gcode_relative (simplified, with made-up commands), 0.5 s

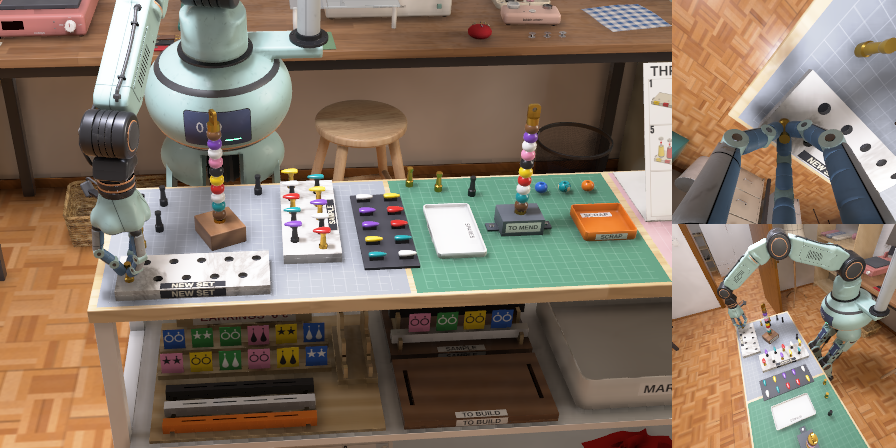R 612 -139 48, -1 0 -100, -20 98 0, 4, tips 0 -10 147, 9 5 147, -8 5 146. Base. Camera 1926 93 965, -84 8 -54, 8 100 1

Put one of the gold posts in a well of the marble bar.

G91 G1 X0.0 Y0.1 Z4.9 A0.0 B0.0 C0.0 S18.2
M100 (thumb) -1.0 -22.5 6.0
M100 (index) 23.9 14.1 9.0
M100 (middle) -22.6 13.2 8.1
